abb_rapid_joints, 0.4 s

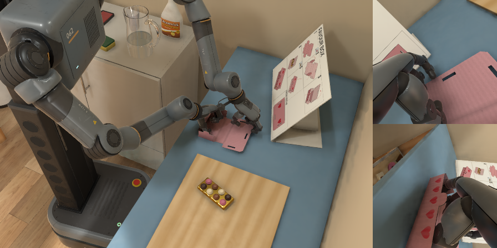R joints 37 10 -82 68 -10 -31 27, 512 153 6, 49 -8 -87, 28 96 7, 28, tips 17 16 108, 27 76 109, 6 44 75, -13 40 66. L joints 70 42 -119 76 27 -26 105, 630 171 15, -7 1 -100, -100 6 7, 26, tips 17 -18 108, 27 -78 111, 6 -44 75, -13 -40 66. Torso joints 737. Base. Camera 658 -809 1136, -17 63 -76, 96 26 0
T_ROB_R: MoveAbsJ [36.5,10.4,-81.9,68.4,-10.0,-30.8,26.9], vmax, fine, tool0;
T_ROB_R: g_MoveTo 27.6;
T_ROB_R: Set_thumb [17.2,15.8,107.7];
T_ROB_R: Set_index [26.7,76.1,108.5];
T_ROB_R: Set_middle [5.6,43.7,74.8];
T_ROB_R: Set_ring [-13.1,40.2,66.4];
T_ROB_L: MoveAbsJ [70.0,42.2,-119.4,76.4,26.8,-26.2,104.5], vmax, fine, tool0;
T_ROB_L: g_MoveTo 26.3;
T_ROB_L: Set_thumb [16.8,-18.1,107.6];
T_ROB_L: Set_index [26.8,-78.0,111.1];
T_ROB_L: Set_middle [5.6,-43.9,74.7];
T_ROB_L: Set_ring [-13.1,-40.3,66.4];
Set_torso [737.2];
Set_base [0.0,0.0,0.0];

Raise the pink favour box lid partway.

T_ROB_R: MoveAbsJ [36.6,10.0,-82.1,67.2,-9.8,-30.4,26.9], vmax, fine, tool0;
T_ROB_R: g_MoveTo 32.2;
T_ROB_R: Set_thumb [18.2,13.8,108.6];
T_ROB_R: Set_index [27.7,81.1,111.4];
T_ROB_R: Set_middle [5.6,43.8,74.5];
T_ROB_R: Set_ring [-13.3,40.4,66.2];
T_ROB_L: MoveAbsJ [73.8,48.6,-119.2,86.7,27.2,-29.0,103.4], vmax, fine, tool0;
T_ROB_L: g_MoveTo 21.4;
T_ROB_L: Set_thumb [16.8,-18.2,107.6];
T_ROB_L: Set_index [25.7,-68.2,107.3];
T_ROB_L: Set_middle [5.6,-43.9,74.6];
T_ROB_L: Set_ring [-13.2,-40.3,66.8];
